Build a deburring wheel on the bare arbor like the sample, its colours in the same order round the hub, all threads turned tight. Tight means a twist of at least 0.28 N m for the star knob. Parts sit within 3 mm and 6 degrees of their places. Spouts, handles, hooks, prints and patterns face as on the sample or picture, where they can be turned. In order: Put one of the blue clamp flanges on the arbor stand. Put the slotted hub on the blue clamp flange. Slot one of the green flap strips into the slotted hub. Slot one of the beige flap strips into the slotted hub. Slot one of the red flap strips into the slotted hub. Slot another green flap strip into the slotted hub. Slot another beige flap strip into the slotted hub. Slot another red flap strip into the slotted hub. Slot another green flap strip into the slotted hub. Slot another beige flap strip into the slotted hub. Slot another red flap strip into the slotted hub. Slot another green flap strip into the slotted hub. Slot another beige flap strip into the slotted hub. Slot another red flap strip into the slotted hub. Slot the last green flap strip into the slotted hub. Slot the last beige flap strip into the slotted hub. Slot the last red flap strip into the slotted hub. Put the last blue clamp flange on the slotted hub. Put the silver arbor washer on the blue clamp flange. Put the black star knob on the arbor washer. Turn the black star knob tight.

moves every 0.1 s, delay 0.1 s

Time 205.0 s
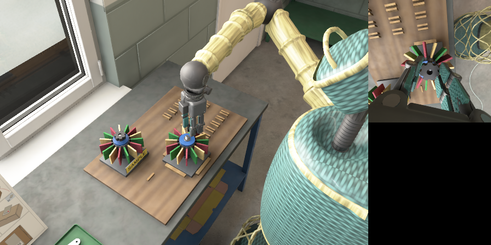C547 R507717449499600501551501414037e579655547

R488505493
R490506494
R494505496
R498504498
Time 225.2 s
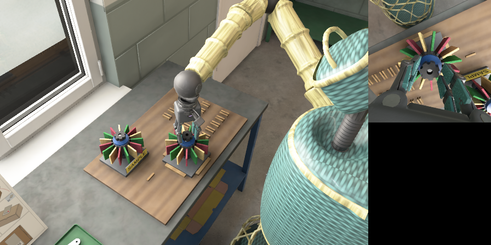C547 R503723447500600501407500462049e577639538

R500500500500446500500e495522509
R500500500500446500500e495521507
R500500499501447500500e495520507
R500501500501451500500
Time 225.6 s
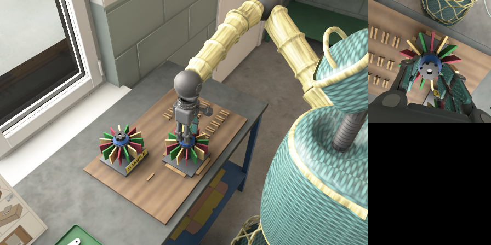C547 R503723446499600501463500407049e575649542

R500500500500457499500e496516505
R500500500500470499480
R500500499500486500500
hold
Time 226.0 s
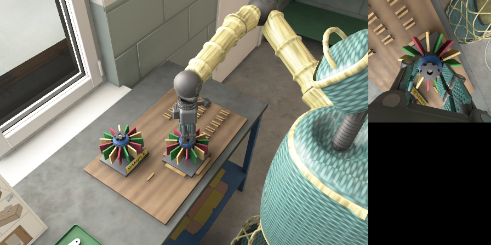C547 R503723447499600501516501401042e573655544

hold
hold
hold
R500500500500508500500
R500500500500522500500e502493498
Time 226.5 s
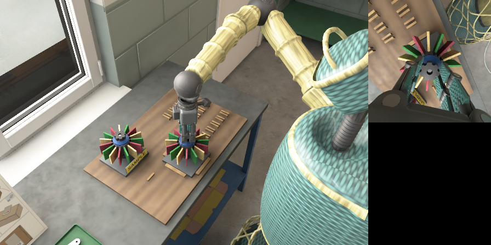C547 R503723446499600501516501401038e573655544

R500500500500537500500e503489497
R500500500500547500500
R500500500500552501500e505480494
R500500500500554501500
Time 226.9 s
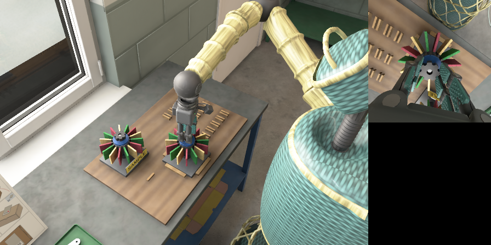C547 R503723447500600501460501409038e574650543

R500500500500554501500e505480492
R500500500500554501500
R500500500500554501500e506479491
R500500500500555501500
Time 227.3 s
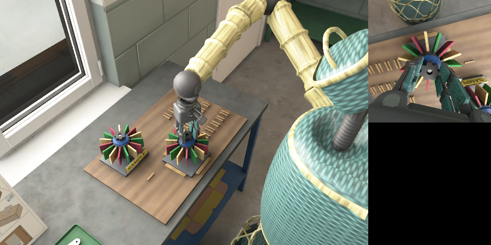C547 R503723447500600501406500465038e576641539

R500500500500554501500e506477489
R500500500500554501500e506477488
R500500500500554501500e506476486
R500500500501554501500e506474484
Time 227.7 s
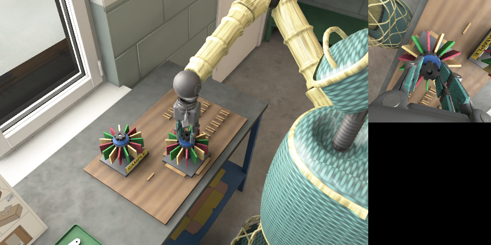C547 R503724447500600501410500544038e578632534

R500500500501556501500
R500500500501557501500e507470479
R500500500501556501500
R500500500501556501500e506469474
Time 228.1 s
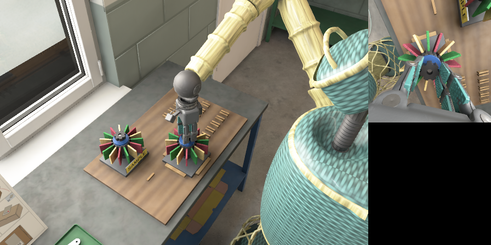C547 R503724447500600500471500596038e581621527

R500500499501558501500
R500500499501559501500e506466466
R500500499501560500500
R500499500501553500500e505470464
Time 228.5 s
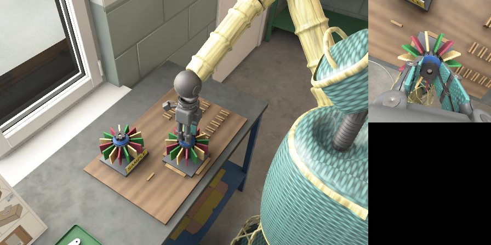C547 R503724447499600500554500584038e584607515

R500499500501538500500
R500499500500526500500
R500499500501520500500e501488483
R500499500501519500500
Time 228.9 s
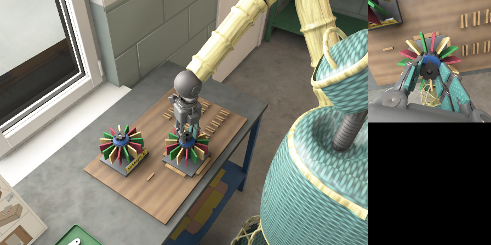C547 R503724447499600501590500544038e585598503

R500499500500519500500
R500499499500526500500e501486477
R500499499500541500500e502480464
R500499499500553500500e502476452
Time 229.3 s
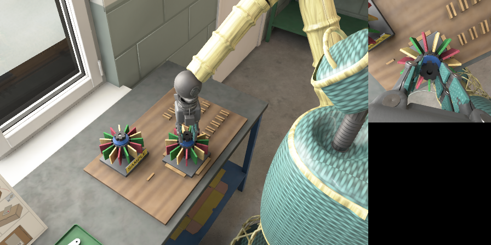C547 R503724447499600501600501509038e586593495

R500499499500558500500
R500499499500556500500e501480446
R500499499500547500500
R500499499500533500500
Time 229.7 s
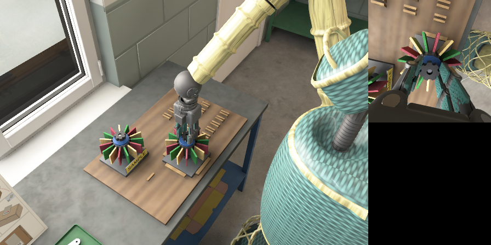C547 R503724447499600501575501433038e586583473

R500499499500517500500e500496484
hold
hold
hold
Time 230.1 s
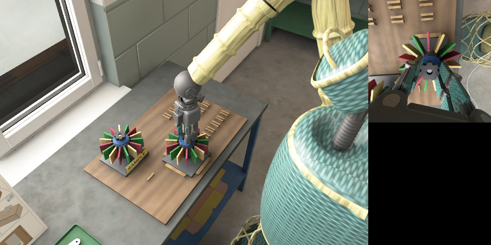C547 R503724447499600501558501418038e586581465

hold
R500500499500500500500
hold
hold
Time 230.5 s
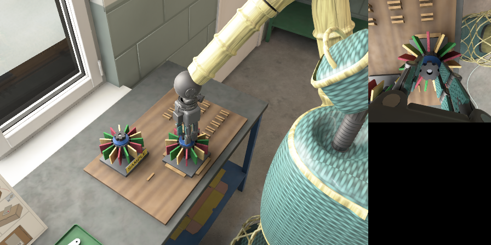C547 R503724447499600501557501418038e586581464

hold
R500500499500500500510
hold
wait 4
R500500500500496500500
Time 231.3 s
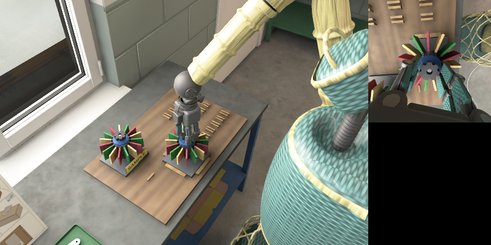C547 R503724447499600501557501418048e586581464

R500499500500483500500
R500499500500468500500e502509533
R501500501500454500500
R500501501500445500500e499520555
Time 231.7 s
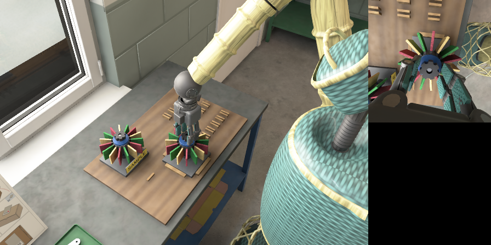C547 R503724447499600501576501435048e586583471

R500500500500441500500
R500500500500441500500e497528555
R500500500501441500500e496531552
R500500500501441499500
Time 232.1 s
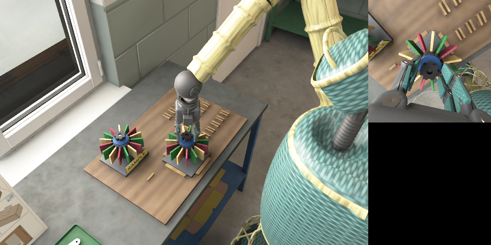C547 R503724447499600501599501513048e586592494

R500500500500442499500e494533544
R500500499500441500500e494535543
R500501500500441500500
R500501500500441499500e494532532
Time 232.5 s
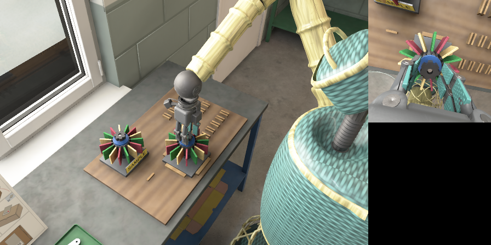C547 R503724447499600501553500585048e584606514

R500500499501442499500e493533529
R500500500500443500500
R500501500500444500500e494529523
R500500499500444500500
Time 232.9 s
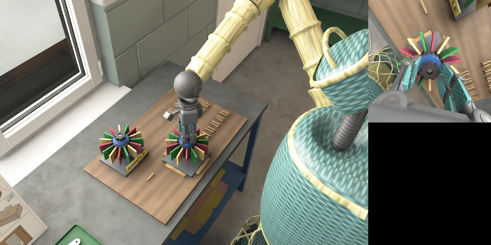C547 R503724447499600501470499595048e581619526

R500501500500445499500e494528518
R500500500501446499500e494528517
R500500500501446500500
R500500499500446500500e495523513
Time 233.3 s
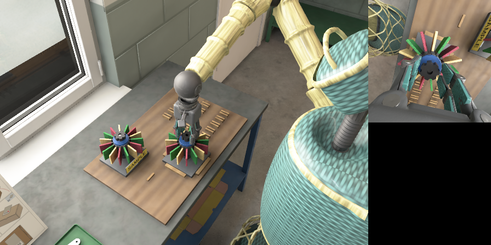C547 R503724447500600501409499542048e579632534

R500500499500446500500e494525513
R500501500500446500500
R500501500500446499500e495522510
R500500499500446499500e494523509
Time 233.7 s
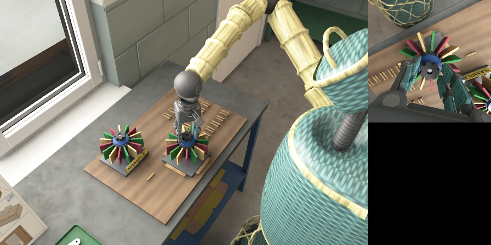C547 R503724447499600501407499464048e577641539

R500500500500446500500e495522508
R500500500501446500500e495520507
R500500499501447500500
R500500499500453499500e495518505
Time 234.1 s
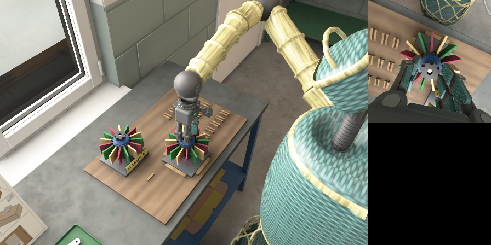C547 R503724447499600501461501408048e574651543

R500500500500461499481
R500501500500476500500
hold
hold
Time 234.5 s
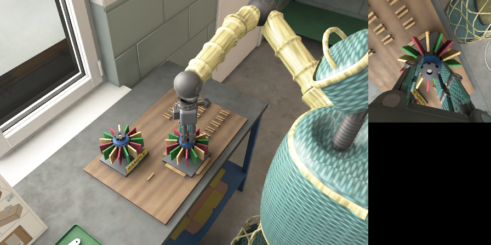C547 R503724446499600501516501401038e573656544

hold
hold
R500500500500508500500
R500500500500517500500e501496499
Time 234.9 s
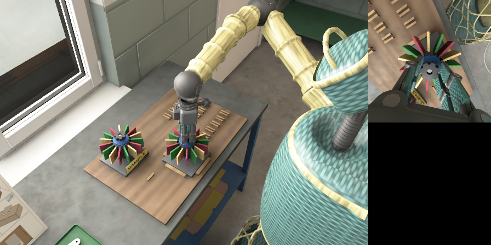C547 R503724447499600501516501401038e573656544

R500500500500531500500
R500500500500543500500e503486496
R500500500500550501500
R500500500500552501500e505482494
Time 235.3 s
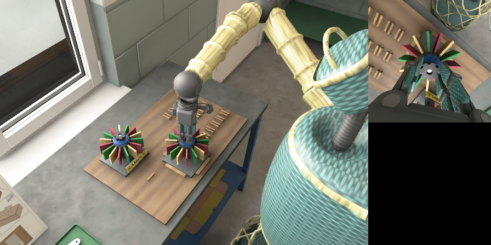C547 R503724447500600501466501406038e574652543

R500500500500551501500
R500500500500548501500e505483494
R500500500500542501500
R500500500500536501500
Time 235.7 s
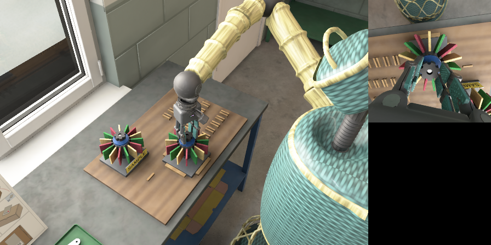C547 R503724447500600501412500453038e576644540

R500500500500533501500e504486494
R500500500500533501500
R500500500500532501500e504487494
R500500500500532501500
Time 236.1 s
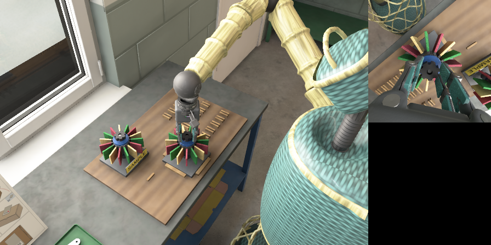C547 R503724447500600501400500501038e577638537

R500500500500532501500e504486493
R500500500500532501500
R500500500500532501500e504485492
R500500500501532501500
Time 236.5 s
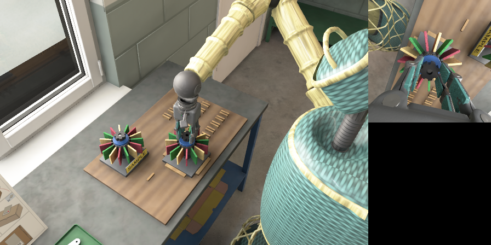C547 R503724447500600501412500547038e578632534

R500500500501532501500e504485491
R500500500501532501500
R500500500501533501500
R500500500501533501500e504482488
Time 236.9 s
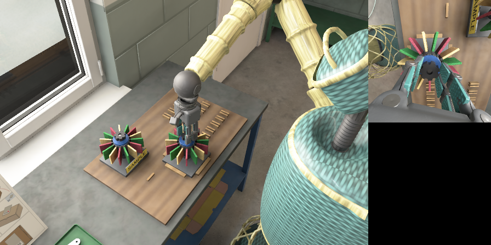C547 R503724447500600500444500583038e580626530

R500500500501532501500
R500500500501532501500e503483486
R500500500501532501500
R500500500501532501500
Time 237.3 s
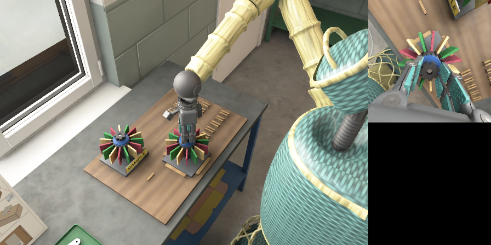C547 R503724447500600500489500599038e581619525

R500500500501532501500e504481483
R500500500501532501500
R500500500501532500500e503481481
R500500500501533500500
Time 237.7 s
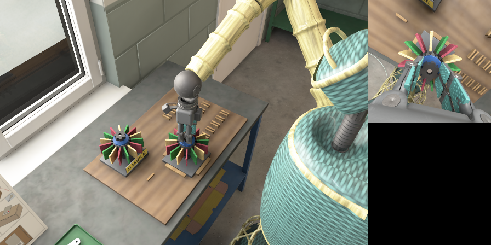C547 R503724447500600500536500593038e583611519

R500500500501532500500e503480479
R500500500501532500500
R500500500501532500500e502481478
R500500500501533500500
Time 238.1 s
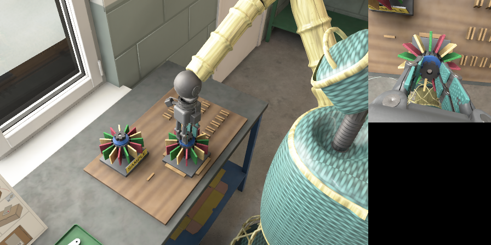C547 R503724447499600500575500566038e584603510

R500500500501532500500e502482475
R500500500501532500500
R500500500500532500500
R500500500501532500500e502483472
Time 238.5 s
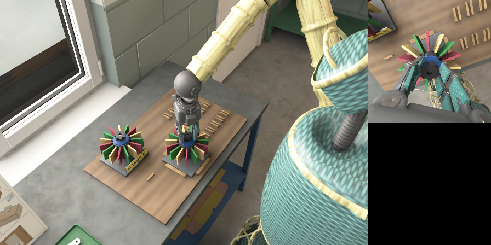C547 R503724447499600500597501523038e585596500

R500500500500532500500
R500500500500532500500
R500500500501532500500e500484468
R500500500501533500500
